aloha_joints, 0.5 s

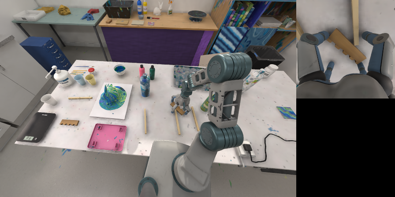R joints 23 -48 32 126 0 22 -30, 493 67 16, 0 0 -100, 57 82 0, 128, tips 0 -74 157, 73 0 157, 0 73 157, -72 0 157. Torso joints 576. Base. Head 17 56. Camera 8 184 776, 53 16 -83, 29 -96 0
[0.401, -0.840, 0.563, 2.199, 0.000, 0.380, -0.519, 0.80, 0.000, -0.074, 0.157, 0.073, 0.000, 0.157, 0.000, 0.073, 0.157, -0.072, 0.000, 0.157, 0.576, 0.000, 0.000, 0.000, 0.296, 0.978]

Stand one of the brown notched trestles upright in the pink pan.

[0.401, -0.842, 0.514, 2.210, 0.001, 0.417, -0.518, 0.70, 0.000, -0.073, 0.157, 0.071, 0.000, 0.157, 0.000, 0.070, 0.157, -0.070, 0.000, 0.157, 0.576, 0.000, 0.000, 0.000, 0.295, 0.978]
